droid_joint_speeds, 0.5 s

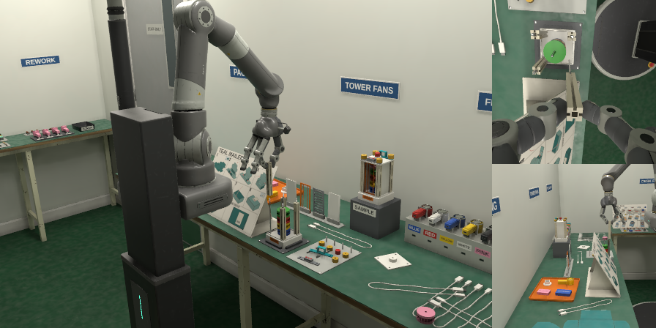R joints -43 7 -36 129 -9 56 167, 427 57 324, -5 0 -100, -100 0 5, 10, tips 0 -18 175, 30 97 176, 0 16 178, -30 95 176. Torso joints 865. Base. Camera -709 -1259 881, 59 75 -31, 78 -63 -4

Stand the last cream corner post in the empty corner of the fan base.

[0.01, 0.04, 0.01, 0.03, 0.06, -0.07, -0.01, 1.00, 0.000, 0.000, 0.000, 0.000, 0.000, 0.000, 0.000, 0.000, 0.000, 0.000, 0.000, 0.000, 0.000, 0.000, 0.000, 0.000]
